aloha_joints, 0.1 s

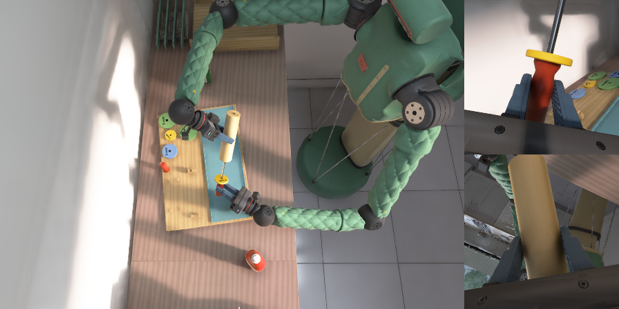R joints 91 24 -79 82 -45 97 54, 765 51 390, -60 40 -70, 1 -86 -50, 47. L joints 21 28 -16 102 -69 33 -105, 854 167 199, 57 -80 21, -56 -56 -61, 27. Torso joints 922. Base. Camera 874 544 1607, -8 -33 -94, -93 37 -5
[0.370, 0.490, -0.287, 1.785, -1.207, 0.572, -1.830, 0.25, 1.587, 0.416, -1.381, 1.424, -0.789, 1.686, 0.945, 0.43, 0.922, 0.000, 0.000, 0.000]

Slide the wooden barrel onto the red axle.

[0.370, 0.489, -0.287, 1.786, -1.206, 0.571, -1.830, 0.00, 1.560, 0.375, -1.398, 1.371, -0.824, 1.670, 0.911, 0.34, 0.922, 0.000, 0.000, 0.000]
